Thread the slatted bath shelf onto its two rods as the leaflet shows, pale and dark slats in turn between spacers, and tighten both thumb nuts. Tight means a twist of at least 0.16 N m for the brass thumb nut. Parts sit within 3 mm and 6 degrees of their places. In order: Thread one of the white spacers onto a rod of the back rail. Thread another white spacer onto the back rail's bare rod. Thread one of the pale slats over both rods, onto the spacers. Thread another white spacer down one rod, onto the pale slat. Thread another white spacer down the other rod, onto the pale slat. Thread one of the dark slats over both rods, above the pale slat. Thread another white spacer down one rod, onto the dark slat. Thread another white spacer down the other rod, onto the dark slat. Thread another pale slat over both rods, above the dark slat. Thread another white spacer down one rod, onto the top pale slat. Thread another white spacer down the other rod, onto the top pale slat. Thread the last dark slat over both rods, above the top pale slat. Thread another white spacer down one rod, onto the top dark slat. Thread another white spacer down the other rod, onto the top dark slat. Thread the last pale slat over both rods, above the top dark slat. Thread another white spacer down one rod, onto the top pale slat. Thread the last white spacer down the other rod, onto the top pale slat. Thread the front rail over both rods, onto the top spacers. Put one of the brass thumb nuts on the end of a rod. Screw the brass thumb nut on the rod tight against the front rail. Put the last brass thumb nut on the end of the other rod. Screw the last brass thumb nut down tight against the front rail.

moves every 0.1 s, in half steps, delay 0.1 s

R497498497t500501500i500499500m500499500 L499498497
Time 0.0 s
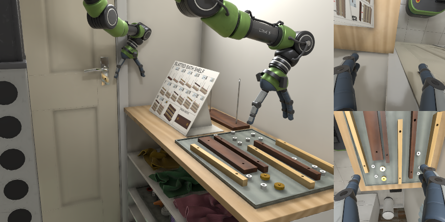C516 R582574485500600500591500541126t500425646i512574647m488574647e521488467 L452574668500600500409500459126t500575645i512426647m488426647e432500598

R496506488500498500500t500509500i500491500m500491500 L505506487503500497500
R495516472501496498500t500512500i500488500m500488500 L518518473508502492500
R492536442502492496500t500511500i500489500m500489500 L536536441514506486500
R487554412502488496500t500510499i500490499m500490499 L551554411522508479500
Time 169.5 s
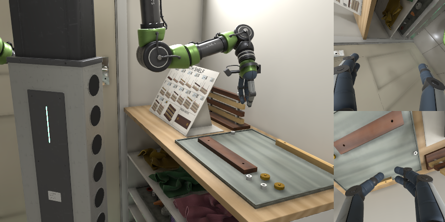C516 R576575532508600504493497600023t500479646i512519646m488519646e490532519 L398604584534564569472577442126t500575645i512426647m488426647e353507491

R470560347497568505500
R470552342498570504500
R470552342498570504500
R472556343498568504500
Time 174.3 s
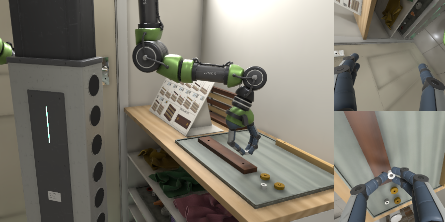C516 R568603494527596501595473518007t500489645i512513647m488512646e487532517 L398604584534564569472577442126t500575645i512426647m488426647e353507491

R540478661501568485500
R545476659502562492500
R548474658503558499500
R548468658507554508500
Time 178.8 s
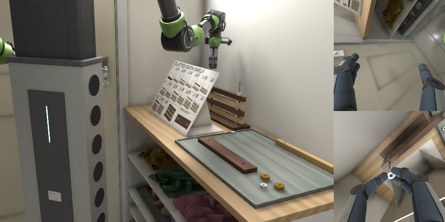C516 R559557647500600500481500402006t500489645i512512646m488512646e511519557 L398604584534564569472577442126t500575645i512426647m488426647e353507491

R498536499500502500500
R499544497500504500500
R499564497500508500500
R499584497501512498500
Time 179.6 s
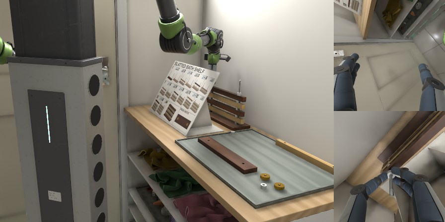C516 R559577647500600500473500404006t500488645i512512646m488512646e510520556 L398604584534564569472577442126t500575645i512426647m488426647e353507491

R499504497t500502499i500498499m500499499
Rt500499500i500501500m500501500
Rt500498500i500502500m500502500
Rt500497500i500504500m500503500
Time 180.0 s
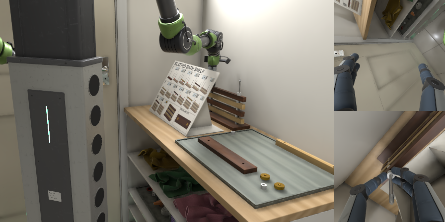C516 R559578647500600500472500404009t500487646i512513646m488513646e510520556 L398604584534564569472577442126t500575645i512426647m488426647e353507491

Rt500496500i500505500m500504500
Rt500491499i500507500m500508500
Rt500493500i500505501m500506501
hold
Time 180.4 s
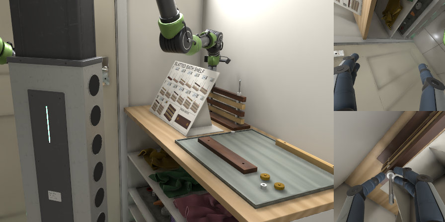C516 R559578647500600500472500404021t500480645i512519646m488518646e510520556 L398604584534564569472577442126t500575645i512426647m488426647e353507491

hold
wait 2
R499468497
R499434497t500499500i500502500m500502500
R502394492501502498500
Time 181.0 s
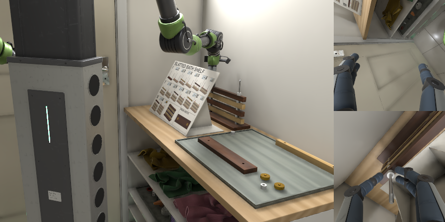C516 R559577647500600500472500404026t500478646i512521647m488521647e510520556 L398604584534564569472577442126t500575645i512426647m488426647e353507491

R506374476501504498500t500499500
R524392436501512498500
R542426391502520496500
R556460360504526497500
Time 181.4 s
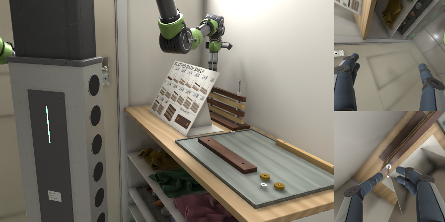C516 R560559643501600501470501405029t500477646i512523647m488523647e510521554 L398604584534564569472577442126t500575645i512426647m488426647e353507491

R564478346504528497500
R568490343502528496500
R569498344500528496500
R573508346499528497500
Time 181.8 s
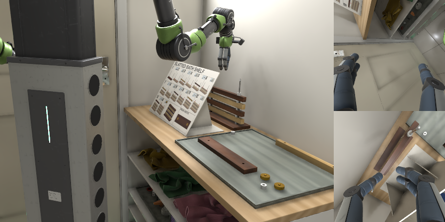C516 R571553619503600503456504410029t500477646i512523647m488523647e507526541 L398604584534564569472577442126t500575645i512426647m488426647e353507491

R574516349501528498500
R573530351500526500500
R572540352500526500500
R566554354499524502500
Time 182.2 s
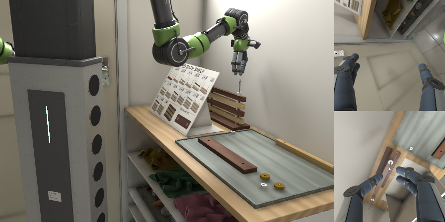C516 R583556594505600504442506419029t500477646i512523647m488523647e504529530 L398604584534564569472577442126t500575645i512426647m488426647e353507491

R558564356499524502500
R553572358500522500500
R548574358500522500500
R548574358499524497500
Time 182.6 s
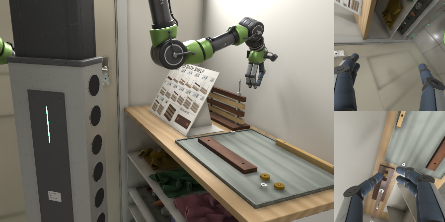C516 R594566569504600503431505428029t500477646i512523647m488523647e502530524 L398604584534564569472577442126t500575645i512426647m488426647e353507491

R548574358499524497500
R552574360499526497500
R557576362499526497500
R562576365499526497500
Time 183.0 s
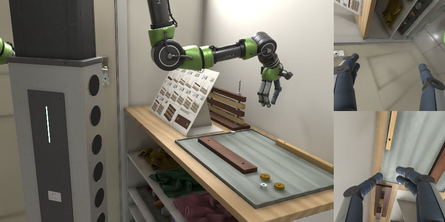C516 R603579545505600503422506438029t500477646i512523647m488523647e502530520 L398604584534564569472577442126t500575645i512426647m488426647e353507491

R568578368499526497500
R571580375500526500500
R573578383500524500500
R563566405500520500500
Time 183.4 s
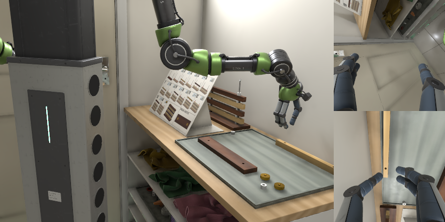C516 R614592523505600503413506451029t500477646i512523647m488523647e510529516 L398604584534564569472577442126t500575645i512426647m488426647e353507491

R548550428498516499500
R531530456
R519516474498506499500
R510510485
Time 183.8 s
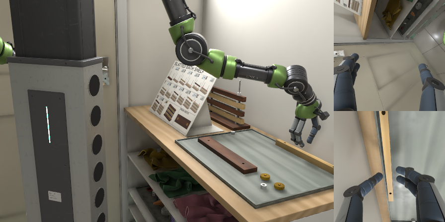C516 R624602509505600503409506460029t500477646i512523647m488523647e522524512 L398604584534564569472577442126t500575645i512426647m488426647e353507491

R508508490
R506506494500502500500
hold
hold
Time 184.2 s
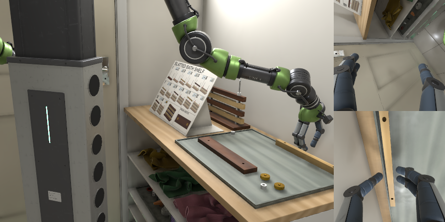C516 R625604507505600502408506461029t500477646i512523647m488523647e525523511 L398604584534564569472577442126t500575645i512426647m488426647e353507491

hold
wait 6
R498498504
hold
hold
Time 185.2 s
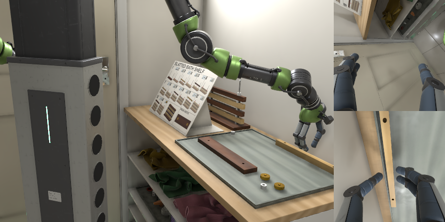C516 R626604506505600502408505461029t500477646i512523647m488523647e526523511 L398604584534564569472577442126t500575645i512426647m488426647e353507491

hold
R497518501
R497538501
R497550501
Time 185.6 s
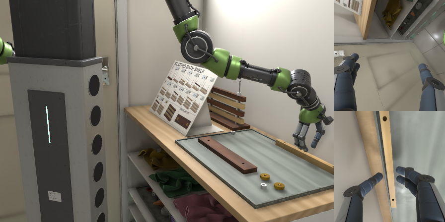C516 R626606507505600502408505461029t500477646i512523647m488523647e526523511 L398604584534564569472577442126t500575645i512426647m488426647e353507491

R497546501498500499500t500505500i500495500m500495500
R498530499t500506500i500494500m500494500
R497516501m500494500
R497504501500500500500t500506500i500494500m500494500
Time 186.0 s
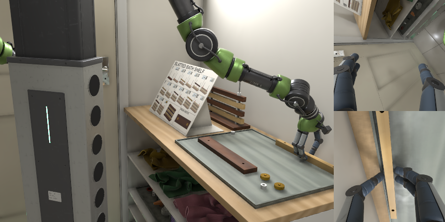C516 R626613507505600502408505461020t500481646i512519647m488519647e529521511 L398604584534564569472577442126t500575645i512426647m488426647e353507491

Rt500505500i500494500m500494500
Rt500506500i500494500m500494500
Rt500505498i500496498m500496498
Rt500512495i500491496m500491496
R497498501t500519490i500486493m500486493
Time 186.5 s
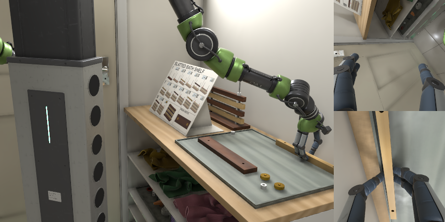C516 R626613507505600502408506461015t500483647i512515648m488515648e530521511 L398604584534564569472577442126t500575645i512426647m488426647e353507491

R494474499499496502500t500520490i500485493m500485493
R489448496498488504500m500484494
R471438491496466507500t500518492i500484493m500483493
R450446487493444512500
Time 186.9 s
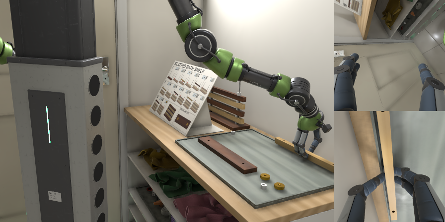C516 R625610507504600502409504459012t500486645i512515647m488515647e528522511 L398604584534564569472577442126t500575645i512426647m488426647e353507491

R438460484490428515500
R433468484490422515500
R432474486488420514500
R432476490486418513500
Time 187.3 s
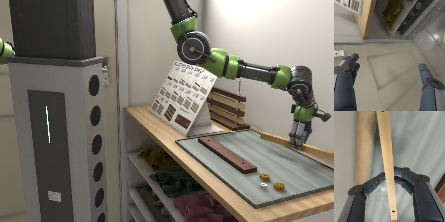C516 R616603504497600496429496429012t500486645i512515647m488515647e523524510 L398604584534564569472577442126t500575645i512426647m488426647e353507491

R431478492485418510500
R432480495484418509500
R431484497483418507500
R433486498483418507500
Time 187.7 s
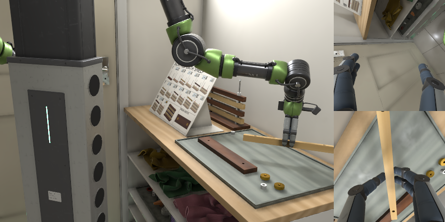C516 R604599502496599486470485406012t500486645i512515647m488515647e518526511 L398604584534564569472577442126t500575645i512426647m488426647e353507491

R432490499484420505500
R433490502483420502500
R434492505484420500500
R434492507485418499500
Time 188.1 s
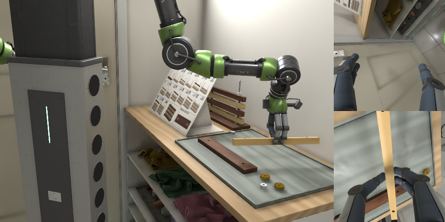C516 R593597501503597475516475405012t500486645i512515647m488515647e510528513 L398604584534564569472577442126t500575645i512426647m488426647e353507491

R435494510486418497500
R439494512487420495500
R440496513487420495500
R443496517489420494500
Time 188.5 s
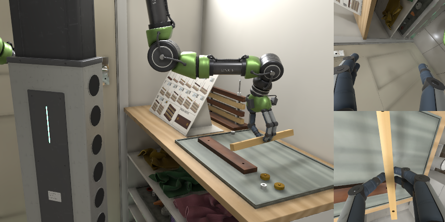C516 R583596503519594472558467425012t500486645i512515647m488515647e498531516 L398604584534564569472577442126t500575645i512426647m488426647e353507491

R446498520489418494500
R449496522489418494500
R454496525491418495500
R460492528491418495500
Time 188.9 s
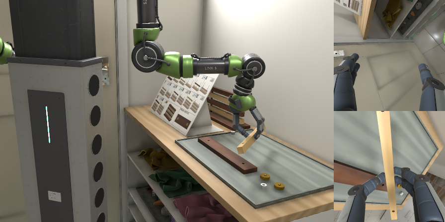C516 R574596506534592479584460462012t500486645i512515647m488515647e484532518 L398604584534564569472577442126t500575645i512426647m488426647e353507491

R468488533490418497500
R476482535490420497500
R485476535491426500500t500517493i500483493
R493474530491436500500
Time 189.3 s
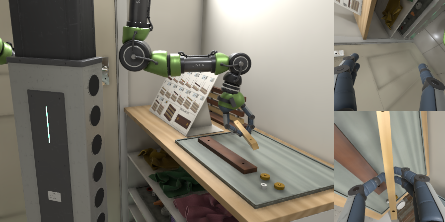C516 R569594511543590493590457507012t500486645i512515647m488515647e475531518 L398604584534564569472577442126t500575645i512426647m488426647e353507491

R498478520493458501500
R499488511496478500500
hold
hold
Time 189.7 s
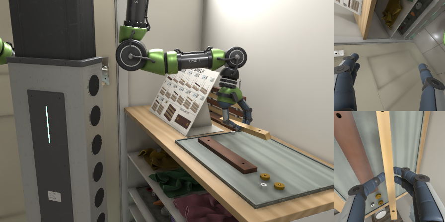C516 R568590516544590502584458535012t500486645i512515647m488515647e472531517 L398604584534564569472577442126t500575645i512426647m488426647e353507491

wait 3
R500500500
hold
hold
R503488506497484501500
R506474515496466500500
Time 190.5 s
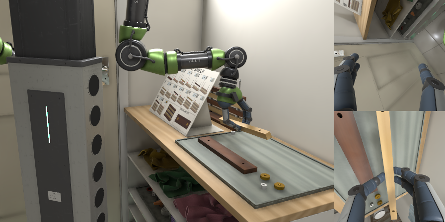C516 R568590516544590502583458536012t500486645i512515647m488515647e472531517 L398604584534564569472577442126t500575645i512426647m488426647e353507491

R512450525491444500500
R517430532487428500500
R522414535483420498500
R524404536483416498500
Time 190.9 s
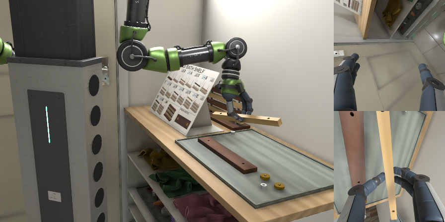C516 R570582520542590512567461563012t500486645i512515647m488515647e473531516 L398604584534564569472577442126t500575645i512426647m488426647e353507491

R523400538484414496500
R520400538486412497500
R515404543488412498500
R514408546488412498500
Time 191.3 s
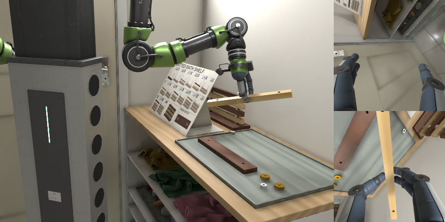C516 R574565527534591523526467591012t500486645i512515647m488515647e477531516 L398604584534564569472577442126t500575645i512426647m488426647e353507491

R509416550489414499500
R505422557490412497500
R501432564489412499500
R499440572489412499500
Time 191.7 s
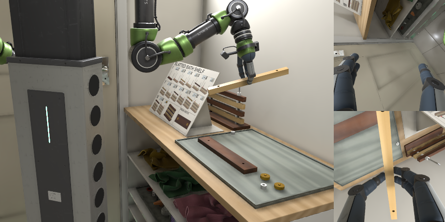C516 R575551536521592532477473594012t500486645i512515647m488515647e483532517 L398604584534564569472577442126t500575645i512426647m488426647e353507491

R496450582489412499500t500517493m500482492
R494458590488414498500
R491468600486414497500
R488478610486414497500
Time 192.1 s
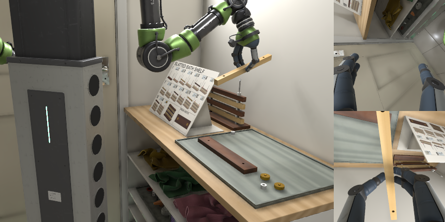C516 R574543550505595531433480572012t500485645i512515647m488515647e490532519 L398604584534564569472577442126t500575645i512426647m488426647e353507491

R485490619485414494500
R484500630483414493500
R480512642482414490500
R478520652483416489500
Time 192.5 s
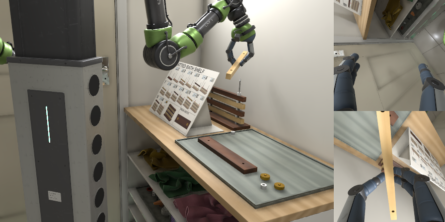C516 R572542570494598521406488532012t500485645i512515647m488515647e497531524 L398604584534564569472577442126t500575645i512426647m488426647e353507491

R476532660484420484500
R475540662485424482500
R475546655487432482500
R476546640489442483500
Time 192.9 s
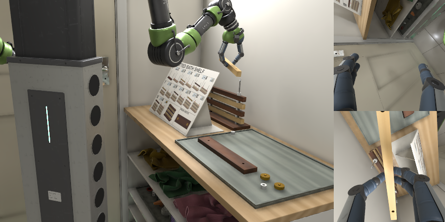C516 R568547597496600507401497486012t500485645i512515647m488515647e501529532 L398604584534564569472577442126t500575645i512426647m488426647e353507491

R482534600493460487500
R489522558498476492500
R496510528502488496500
R497508514502492496500
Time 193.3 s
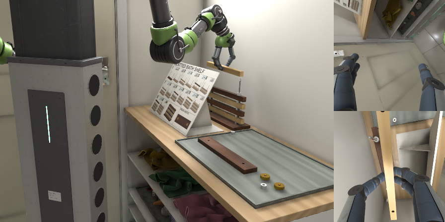C516 R566553613502600502407502463012t500485645i512515647m488515647e502528539 L398604584534564569472577442126t500575645i512426647m488426647e353507491

R498506512
R497506514501494498500
R496504516501494498500
R496504516499494497500
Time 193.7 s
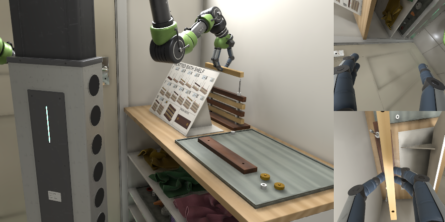C516 R566554616503600503408504460012t500485645i512515647m488515647e502528540 L398604584534564569472577442126t500575645i512426647m488426647e353507491

R497504514499494497500
R498504512499494497500
R498502508
hold
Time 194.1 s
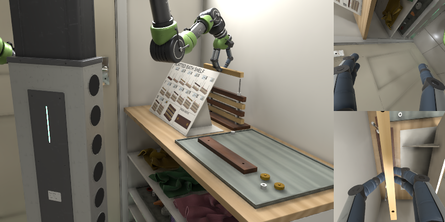C516 R565555618504600502410505457012t500485645i512515647m488515647e502527541 L398604584534564569472577442126t500575645i512426647m488426647e353507491

hold
R498498499
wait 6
R497496496
hold
R499498497
hold
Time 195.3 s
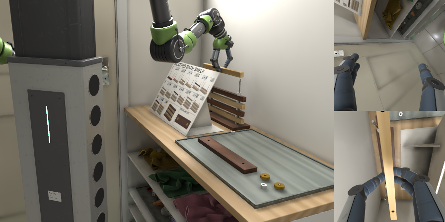C516 R565555619505600502410505456012t500485645i512515647m488515647e502527541 L398604584534564569472577442126t500575645i512426647m488426647e353507491

hold
R513498505498500504500
R527502513496500507500
R534506516495500509500
R529514514495500509500
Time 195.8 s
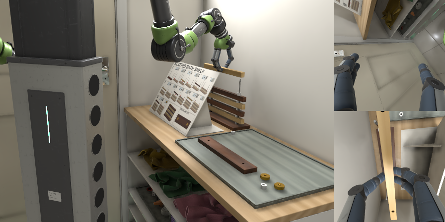C516 R567555620503600501410503456012t500485645i512515647m488515647e503526543 L398604584534564569472577442126t500575645i512426647m488426647e353507491

R519516508
R508518502
R501518498
R496518498
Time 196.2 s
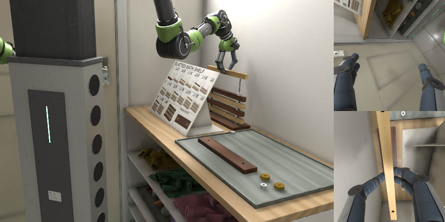C516 R571558622499600499410499456012t500485645i512515647m488515647e507525547 L398604584534564569472577442126t500575645i512426647m488426647e353507491

R496518498
R498518499
R499512497
R499506497
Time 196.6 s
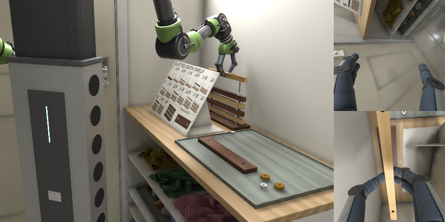C516 R571562622499600499410499456012t500485645i512515647m488515647e507525546 L398604584534564569472577442126t500575645i512426647m488426647e353507491

hold
hold
hold
R498514499
R498530499
